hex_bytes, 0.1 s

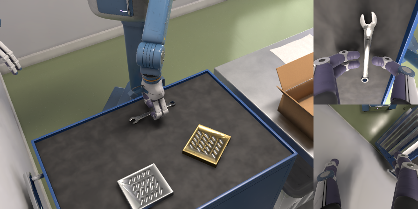R -538 682 860, 0 100 -1, 96 0 -27, 126, tips 0 -75 146, 12 74 147, -12 74 147. L -32 829 782, 0 100 1, -49 0 87, 24, tips 0 21 128, 12 -20 129, -12 -20 129. Camera 839, -2 71 70, 100 2 0

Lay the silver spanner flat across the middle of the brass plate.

8008008008008008000008008008008008008008008008008057FF82A800800800CBD800800800800800800800800800
